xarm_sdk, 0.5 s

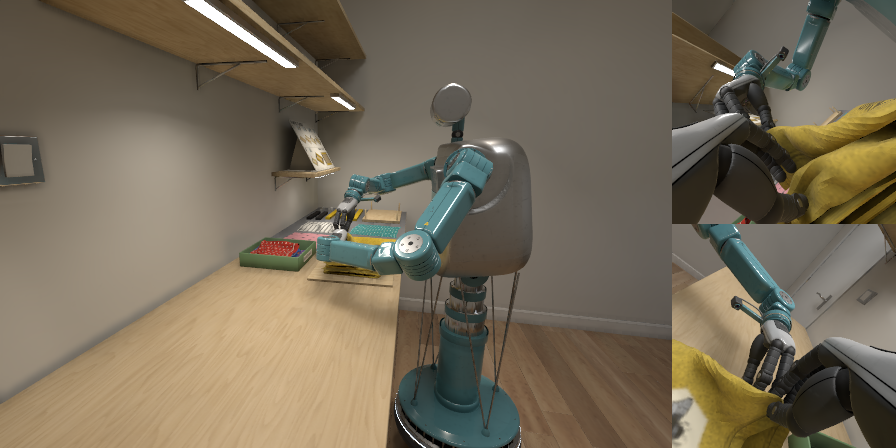R 455 59 923, 8 22 -97, 33 91 24, 0, tips 16 41 123, 21 56 124, 4 56 124. L 450 99 867, 4 -69 -73, -4 73 -69, 25, tips 15 -24 124, 21 -64 125, 4 -63 125. Base. Camera 245 1210 1220, 20 -96 -22, -98 -20 1
right.set_servo_cartesian([454.8, 58.9, 922.8, 166.3, -0.2, 160.1])
right.set_gripper_position(3)
right.move_thumb(15.9, 40.7, 122.9)
right.move_index(21.0, 56.0, 124.4)
right.move_middle(4.0, 56.1, 123.8)
left.set_servo_cartesian([450.1, 98.7, 867.5, -136.6, 0.0, -176.8])
left.set_gripper_position(220)
left.move_thumb(14.9, -23.7, 124.2)
left.move_index(21.2, -63.6, 125.5)
left.move_middle(4.3, -63.5, 125.2)
base.move(0.0, 0.0, 0.0)

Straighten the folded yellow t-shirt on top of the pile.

right.set_servo_cartesian([454.9, 59.0, 922.7, 166.3, -0.2, 160.1])
right.set_gripper_position(0)
right.move_thumb(16.3, 48.8, 119.9)
right.move_index(20.5, 49.8, 122.2)
right.move_middle(4.1, 54.5, 123.1)
left.set_servo_cartesian([450.4, 110.1, 873.7, -137.6, -0.1, -176.7])
left.set_gripper_position(170)
left.move_thumb(14.9, -29.7, 124.3)
left.move_index(21.2, -63.1, 125.4)
left.move_middle(4.2, -63.2, 125.4)
